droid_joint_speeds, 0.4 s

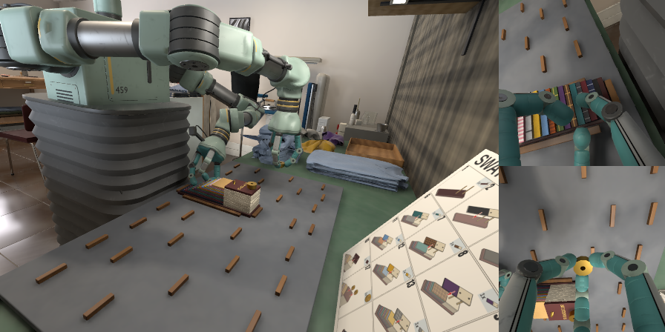R joints 95 -15 -104 58 -107 96 -104, 505 157 116, 0 0 -100, 84 -55 0, 20, tips 0 -16 146, 16 10 146, -16 9 146. L joints 52 48 -82 136 -132 52 -103, 303 17 50, 1 -75 -66, -99 -9 9, 9, tips 0 0 146, 16 -10 109, -16 -9 108. Torso joints 346. Base. Camera 693 -482 330, -39 86 -34, 90 44 8

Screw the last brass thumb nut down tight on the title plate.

[0.03, 0.38, 0.03, 0.66, -0.10, -0.07, -0.29, 0.97, 0.000, 0.000, 0.000, 0.000, 0.000, 0.000, 0.000, 0.000, 0.000, 0.00, 0.00, 0.00, 0.00, 0.00, -0.01, 0.00, 0.89, 0.000, -0.003, 0.000, 0.000, 0.000, 0.000, 0.000, 0.000, 0.000, 0.001, 0.000, 0.000, 0.000]
